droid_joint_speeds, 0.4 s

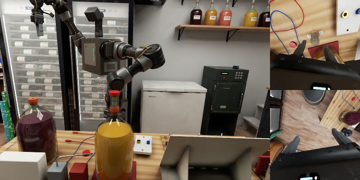R joints 152 3 -118 85 -77 63 163, 451 -75 650, 0 0 -100, 0 100 0, 110. L joints 94 96 -128 119 -59 -16 130, 240 553 135, 0 0 -100, -36 93 0, 59. Torso joints 855. Base. Camera 648 1230 572, -61 -76 -25, -78 62 3

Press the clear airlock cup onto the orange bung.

[0.00, 0.00, 0.00, 0.00, 0.00, 0.00, 0.00, 0.00, -0.05, -0.05, -0.06, -0.05, 0.12, -0.01, -0.03, 0.51, 0.000, 0.000, 0.000, 0.000]
